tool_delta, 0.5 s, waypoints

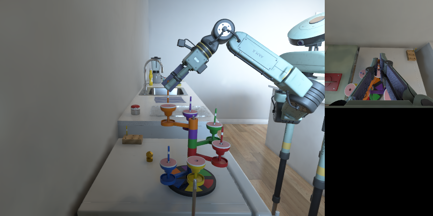R 24 96 700, -70 71 -1, -1 0 100, 4. Base. Camera 1292, 0 25 97, 100 0 0

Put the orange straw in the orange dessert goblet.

R485502515501498501496 B500500500
